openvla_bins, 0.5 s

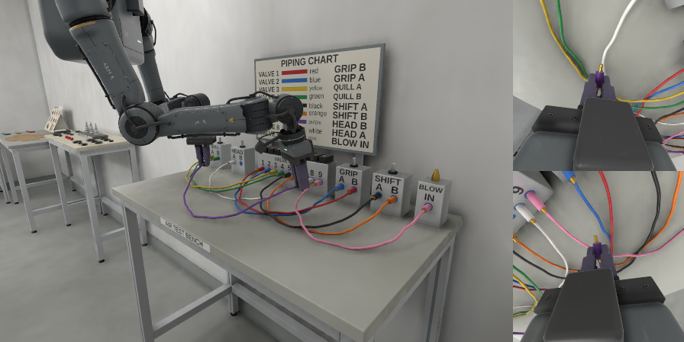R 125 34 830, 24 91 34, 33 25 -91, 13. L -189 -31 1104, 6 93 35, 98 1 -20, 13. Base. Camera 344, -3 -96 -26

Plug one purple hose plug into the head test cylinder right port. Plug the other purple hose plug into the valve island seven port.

123 104 216 128 57 109 1 178 110 181 149 227 130 0 128 128 128
